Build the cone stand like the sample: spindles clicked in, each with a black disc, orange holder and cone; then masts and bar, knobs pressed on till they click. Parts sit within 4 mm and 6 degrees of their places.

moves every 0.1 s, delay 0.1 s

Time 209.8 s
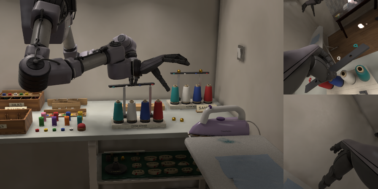C515 R533571578582557490557419510096t515488623i526605624m505606625r484606622l460602603e417558526 L490612732500600499473501596017t515472624i522439625m505440626r488457555l472460551e411584755

L510498534500512500500
L507503525500508500500
L504506514500504500500
L501506505500502500500
L500504501
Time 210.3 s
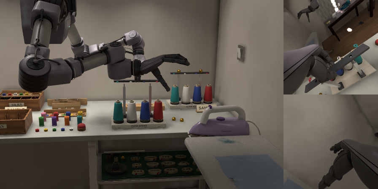C515 R533571578582557490557419510096t515488623i526605624m505606625r484606622l460602603e417558526 L494613746500600498489502599017t515472624i522439625m505440626r488457555l472460551e417579760

L500501500
hold
hold
hold
L501501499500501500500
L502503498500502500500
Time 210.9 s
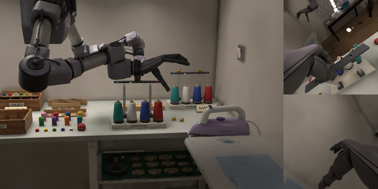C515 R533571578582557490557419510096t515488623i526605624m505606625r484606622l460602603e417558526 L494614746500600498490502599017t515472624i522439625m505440626r488457555l472460551e417580760

L502505498
L500506500
L499508500
L500510500
L500509500
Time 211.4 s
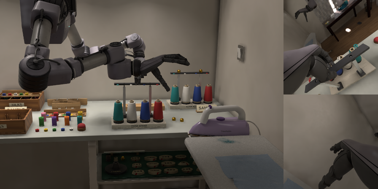C515 R533571578582557490557419510096t515488623i526605624m505606625r484606622l460602603e417558526 L495617745500600498492502600017t515472624i522439625m505440626r488457555l472460551e418581757

L500506500
L500504500
hold
hold
L500500500
hold
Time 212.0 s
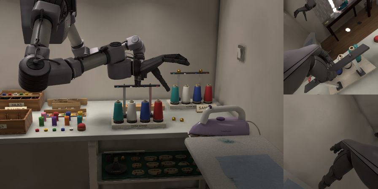C515 R533571578582557490557419510096t515488623i526605624m505606625r484606622l460602603e417558526 L495619745500600498492502600018t515472624i522439625m505439626r488457555l472460551e418582756

hold
Lt500494499i500503499m500503499
L500499500t500499500i500501500m500501500
Lt500501500i500499500m500499500
L500498500
L500493500t500501500i500499500m500499500
L500488500i500498500m500499500
L500482501t500504500i501494500m500494500r500501502l500501502
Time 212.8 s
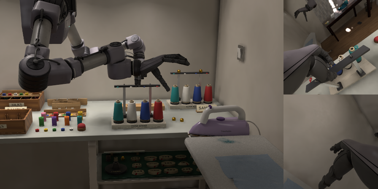C515 R533571578582557490557419510096t515488623i526605624m505606625r484606622l460602603e417558526 L495617745500600498492502600021t515474625i522438625m505438626r488457555l472460551e418582756

L500478500t500507500i501490500m500490500r500501505l500501504
L500479500t500510500i501488500m500487500r500502508l500501505
L500486500i501491500r500502506l500501505
L500493500t500503500r500501505l500501504
Lr500500503l500501504
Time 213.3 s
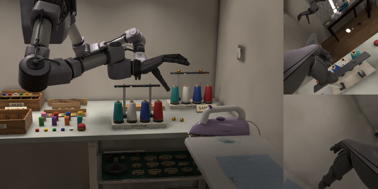C515 R533571578582557490557419510096t515488623i526605624m505606625r484606622l460602603e417558526 L495608745500600498492502600044t515483625i523425625m505425626r489460563l473461556e419578761

hold
hold
Lr500500501 B501500500
B508502500
B522505500
B538508500
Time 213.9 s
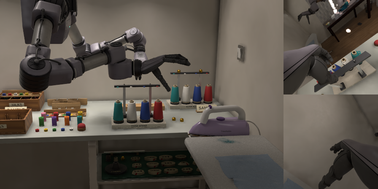C515 R535571579582557490558419510096t515488623i526605624m505606625r484606622l460602603e418558526 L496608746500600498492502600044t515483625i523424625m505424626r489460566l473462559e420578762

L503498501 B549509501
B554510501
B553511500
B548510500
B537508500
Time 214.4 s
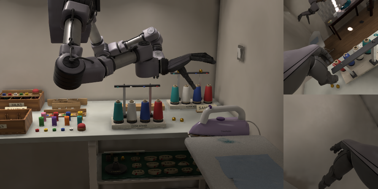C515 R564570588582556490557419510096t515488623i526605624m505606625r484606622l460602603e447558536 L525608755500600498491502600044t515483625i523424625m505424626r489460566l473462559e449578771

B522504500
hold
hold
hold
hold
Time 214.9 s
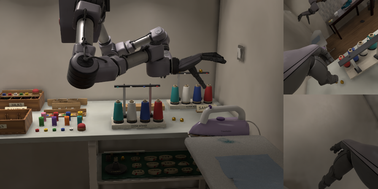C515 R569571589582557490558419510096t515488623i526605624m505606625r484606622l460602603e453558537 L530608756500600498491502600044t515483625i523424625m505424626r489460566l473462559e454578772

hold
hold
L505509498500497500500
L512518496500494500500
L518528494500491500500
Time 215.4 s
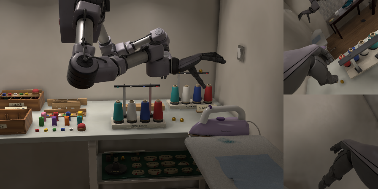C515 R569571589582557490557419510096t515488623i526605624m505606625r484606622l460602603e453558537 L533612756500600498487502599044t515483625i523424625m505424626r489460566l473462559e455580769

L522534494501488500500
L524539492501487500500
L526540491501487500500
L527542492501486500500
L526542492501486499500
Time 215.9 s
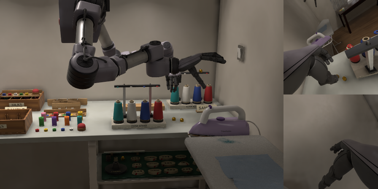C515 R569571589582557490557419510096t515488623i526605624m505606625r484606622l460602603e453559537 L546632752499600498464501593044t515483625i523424625m505424626r489460566l473462559e464586753

L525543492501486499500
L524543492501487500500
L522542493501489499500
L518540495502490499500
L512536497502492499500
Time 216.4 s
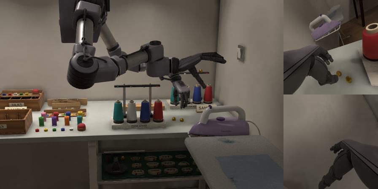C515 R569571589582557490557419510096t515488623i526605624m505606625r484606622l460602603e453559537 L557653748499600499446501584044t515483625i523424625m505424626r489460566l473462559e472587744

L508529498501495499500
L504520500
L502512499
L500506499
L500502500
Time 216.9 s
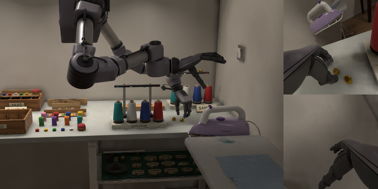C515 R569571589582557490557419510096t515488623i526605624m505606625r484606622l460602603e453558537 L560665747500600500441500581044t515483625i523424625m505424626r489460566l473462559e480584741

hold
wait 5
L499500500
hold
hold
hold
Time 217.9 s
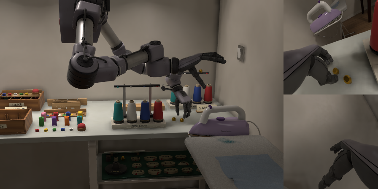C515 R569571589582557490557419510096t515488623i526605624m505606625r484606622l460602603e453558537 L560665747500600500441500581044t515483625i523424625m505424626r489460566l473462559e480584741

L500505500t500497500i500502500m500503500
L500511500t500494500i500505500m500506500
L501513499
L500512500500501500500t500494500i500505500m500506500
L500509500t500495500i500505500m500506500
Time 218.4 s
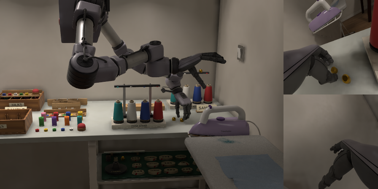C515 R569571589582557490557419510096t515488623i526605624m505606625r484606622l460602603e453558537 L560668747500600500441500581035t515479625i523428625m505429626r489460566l473462559e483582741

L500505501t500495500i500505500m500506500
L500502500t500495500i500505500m500506500
Lt500494500i500505500m500506500
Lt500494500i500505500m500506500
Lt500494499i499505500m500507499
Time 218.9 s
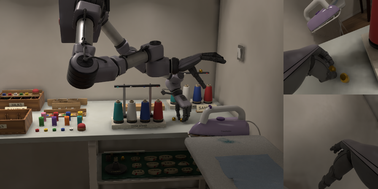C515 R569571589582557490557419510096t515488623i526605624m505606625r484606622l460602603e453558537 L560671747500600500442500581020t515471625i522435625m505437626r489460566l473462559e487579741

Lt500499499i499505500m500501499
Li499505500
hold
Lt500490498i500502499m500506498r500500499
Lt501484496i500504498m500509497r500500497l500500497
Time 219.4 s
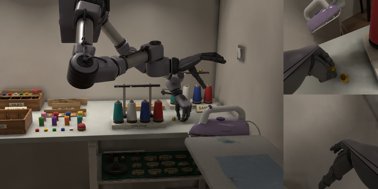C515 R569571589582557490557419510096t515488623i526605624m505606625r484606622l460602603e453558537 L560671747500600500442500581017t515472625i521441626m505439626r489460566l473462559e487579741

L500499500t501484496
L500496500i500505498r500500497
L500491500r500500497l500500498
L499483500i500506498l500500498
L499475500r500500497l500500498
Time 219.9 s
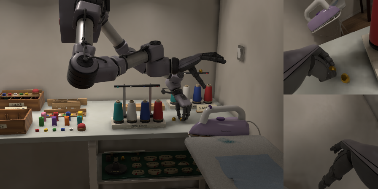C515 R569571589582557490557419510096t515488623i526605624m505606625r484606622l460602603e453558537 L560669747500600500442500581014t515469625i522441625m505439626r489460562l473462556e484581741

L498466500
L497458500t501485495m500510496r500499497l500499498
L495453500t502483495i499507498r500499497l500499498
L493451500t502481494i499508497m500511495l500499498
L489451500r500499498l500499498
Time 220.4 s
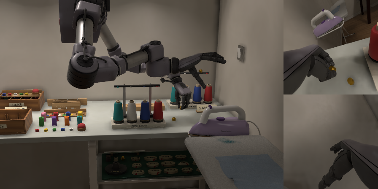C515 R569571589582557490557419510096t515488623i526605624m505606625r484606622l460602603e453558537 L558647747501600500442500581014t515469624i522441625m505439626r488459558l473461553e470588743

L486452500
L481454500r500499499
L476457500499500501500
L469462500
L463468501
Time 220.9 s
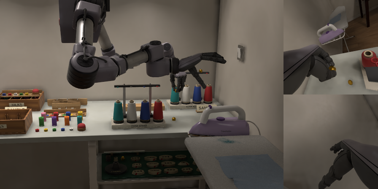C515 R569571589582557490557419510096t515488623i526605624m505606625r484606622l460602603e453558537 L548623747500600500441500581014t515469624i522441625m505439626r488458556l472460551e457589752

L457476501
L454483501
L453487500
L457490500
L464494500
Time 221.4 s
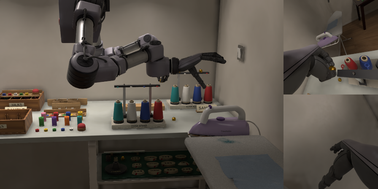C515 R569571589582557490558419510096t515488623i526605624m505606625r484606622l460602603e453558537 L526612747500600501441500581014t515469624i522441625m505439626r488458556l472460551e436582769

L471498500
L482503499
L493507500t501484495i500506498m500510496r500499500l500499499
L499506500t501487497i500505499m500508497
hold
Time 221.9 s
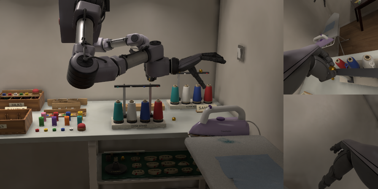C515 R569571589582557490557419510096t515488623i526605624m505606625r484606622l460602603e453558537 L513612747500600500442500581014t515469624i522441625m505439626r488457556l472460551e422569783

Lt501487496
hold
hold
L500501500
L499503501
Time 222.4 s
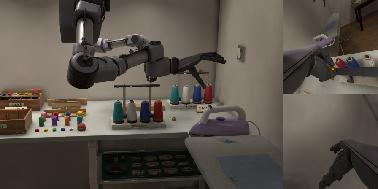C515 R569571589582557490557419510096t515488623i526605624m505606625r484606622l460602603e453558537 L513613747500600500442500581014t515469624i522440626m505439626r488457556l472460550e422569782

L499505501
L500506500
L500506500
L500505500
L500503500
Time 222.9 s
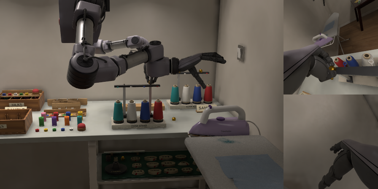C515 R569571589582557490557419510096t515488623i526605624m505606625r484606622l460602603e453558537 L513615747500600500442500581014t515469624i522441626m505439626r488457556l472460550e421571780

hold
L500500500
hold
hold
hold
L500503500t502477492i499511496m500513494r500501501l500501501
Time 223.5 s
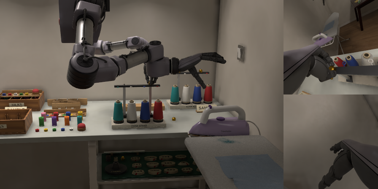C515 R569571589582557490557419510096t515488623i526605624m505606625r484606622l460602603e453558537 L513616747500600500442500581014t515469624i522441626m505439626r488457556l472460550e421572780

L499505500t504465484i499517492m500519490
L498507499t505459479i498520491m500523488
L497509500t506455474i498522489m500524486
L497509500t507452470i498523489m500526485r500500499l500499500
L497512500t507451469i498524488m500528484
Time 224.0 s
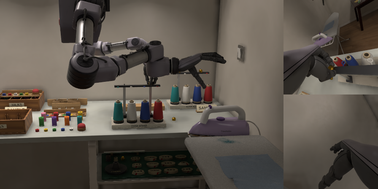C515 R569571590582557490557419510096t515488623i526605624m505606625r484606622l460602603e453558537 L513617747500600500442501581010t516467624i521443624m505440625r488458557l472460551e420573778

Lt508451468m500527484
L496512500
Lr500499500
hold
L497511500t505461479i498519491m500522489
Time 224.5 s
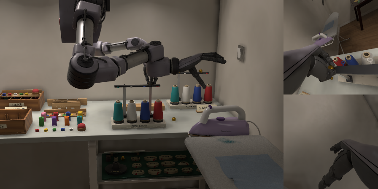C515 R569571590582557490557419510096t515488623i526605624m505606625r484606622l460602603e452559537 L513617747501600500442500581010t516466623i521443624m505440625r488457556l472460551e420573778

L498504501t501485495i499507497m500508497r500501500
L500498501t500501500i500499500m500500501r500501500
L501496501m500499500
L501496501
Lt500499500i500499500m500500499
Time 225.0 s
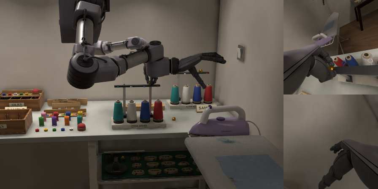C515 R569571589582557490557419510096t515488623i526605624m505606625r484606622l460602603e453558537 L513616747500600500442500581015t515469624i522441625m505438626r488458556l472460551e421572780

L500498500t500501499i500498500m500498499
L500495499t500506499i501492500m500494499r500501503l500501502
L500491500t500507500i501490500m500492499r500501505l500501504
L500489501t500505501i501493501m500494500r500501506l500501504
L499489502i500498501m500499501r500501506l500501504
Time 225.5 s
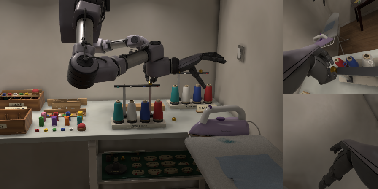C515 R569571589582557490557419510096t515488623i526605624m505606625r484606622l460602603e453558537 L513613748500600500442500581030t515475624i522431625m505430625r488459560l472461555e421568783

L499493501t500499501r500501505l500501504
Lt500499500i500501500l500501503
Lr500500502l500501503
L500500500r500500501
Lt500498500i500503500m500502500
Lt500496500i499506500m500506500
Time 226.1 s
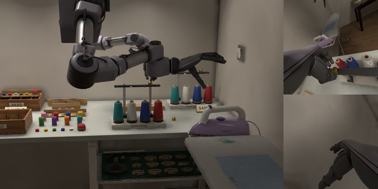C515 R569571589582557490557419510096t515488623i526605624m505606625r484606622l460602603e453558537 L513611748500600500442500581028t515475624i522432626m505431626r489460566l473462560e422565786

L500501500t500496500
Lt500496500i499506500m500506500
Lt500496500i499506500m500506500
Lt499496500i499506500m500506500
Lt499496500i499506499m500506499
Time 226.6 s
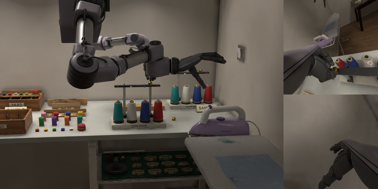C515 R569571589582557490557419510096t515488623i526605624m505606625r484606622l460602603e453558537 L513611748500600500442500581013t516469624i521441626m505440626r489460566l473462560e421566785

Lt500496500i499507499m500506499
Lt500496500m500506500
Lt500495500i500504500
Lt500495500m500503500
Lt500495500
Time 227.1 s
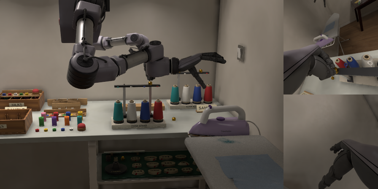C515 R569571589582557490557419510096t515488623i526605624m505606625r484606622l460602603e453558537 L513611748500600500442500581000t515463624i521449625m505448626r489460566l473462560e421566785

Lt500495500
Lt501494498i500503499m500503499
Lt503478490i499512495m500511494r500500498l500500498
L500501500t504471485i499516493m500514492r500500497
Lt503480491i499512495m500509495l500500497
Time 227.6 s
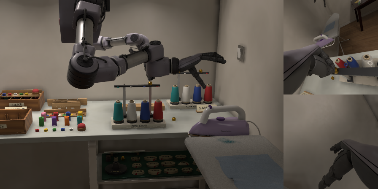C515 R569571589582557490557419510096t515488623i526605624m505606625r484606622l460602603e453558537 L513611748500600500442500581000t515458624i521449625m505451625r489460565l473462559e421566785

L500501500t501491496i499507497m500503498r500500497
L500501500t500501500i500502499m500498501r500500497l500500498
L500504500l500500498
L499507501r500500497l500500498
L498509500i500502500r500499498l500499498
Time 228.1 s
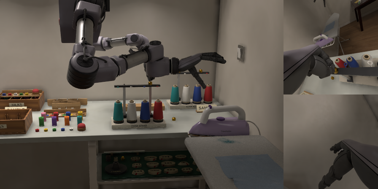C515 R569571589582557490557419510096t515488623i526605624m505606625r484606622l460602603e453558537 L513612748500600500442500581000t515459624i521449625m505451625r489460561l473462556e421567784

L497511500t500498499r500499499
L496514500r500499501
L495516500t501488495i500503498m500503498l500500501
L494516501t505467483i499512493m500512492
Lt509452468i498521487m500519486r500500499l500500499
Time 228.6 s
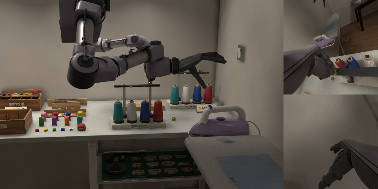C515 R569571590582556490557419510096t515488623i526605624m505606625r484606622l460602603e452559537 L513613747501600499442502581000t514462624i520453624m505453623r488458560l473461554e420569782

L494516502t509454471i498521488m500518488r500500498l500499498
Lt507459476i498520490m500514491r500499498
Lt506464480i499518491m500512493
Lt505469484i499515493m500509494
L495514502t505472486i499513494m500507495
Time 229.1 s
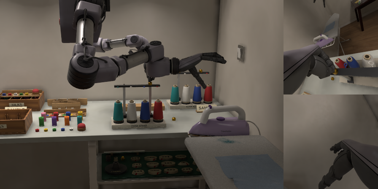C515 R569571590582557490557419510096t515488623i526605624m505606625r484606622l460602603e452559537 L513613747501600499442501581000t514459623i520453624m505456622r488458558l472461553e420568783

L497506503t503486494i500500499m500496500r500501503l500501502
L501498503t502510500i502482502m500480503r500501505l500501504
L508494503500501501500t501524502i503471502m500475503r500501505l500501505
L517492502500503500500t500525502i502479501m500474503r500501505l500501505
L528495504501506500500i501486499m500484501r500501504
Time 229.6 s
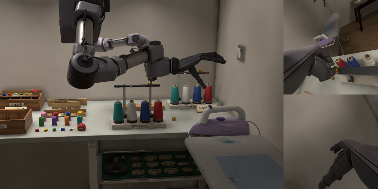C515 R569571590582557490557419510096t515488623i526605624m505606625r484606622l460602603e453558537 L516611748500600500443500582031t515476625i523428627m505432625r489459563l473462558e425570782

L538500505501508500500m500492500
L547506505500509500500
L548513505500510500500
L543526504500509499500
L533539503501507499500
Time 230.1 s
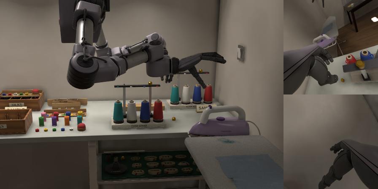C515 R569570589582556490557419510096t515488623i526605624m505606625r484606622l460602603e453559537 L539617751500600499458501591044t515483624i523424625m505424625r489460566l473462559e454585762

L522548502501505500500
L516551502501504500500
L511554502
L507554502502501499500
L504553502
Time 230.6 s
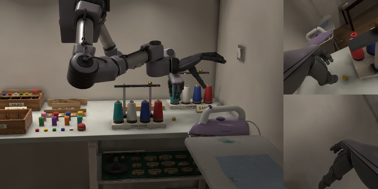C515 R569571589582557490557419510096t515488623i526605624m505606625r484606622l460602603e453559537 L548644751500600499464501593044t515483624i523424625m505424625r489460566l473462559e467587749

L503548502501500499500
L501539502
L500531501
L500521501501500500500
L499513501
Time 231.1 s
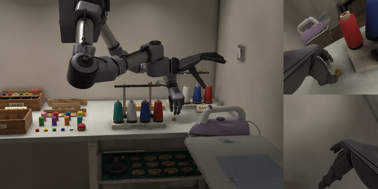C515 R569571589582557490557419510096t515488623i526605624m505606625r484606622l460602603e453558537 L549663751500600500464500593044t515483624i523424625m505424625r489460566l473462559e475585746

L500505501
hold
hold
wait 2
L500506500t500496500i500502500m500503500
L500512500t500494500i500505500m500505500
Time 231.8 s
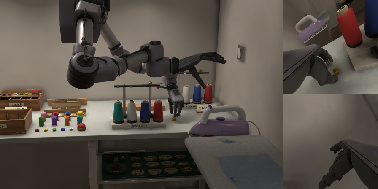C515 R569571589582557490557419510096t515488623i526605624m505606625r484606622l460602603e453558537 L549664752500600500464500593044t515483624i523424625m505424625r489460566l473462559e476584745

L501514500t500494500m500505500
L501512500t500495500i500505500m500505500
L500509500t500495500i500505500m500505500
L500505500t500496500i500505500m500505500
L500502500t500496500i500505500m500505500
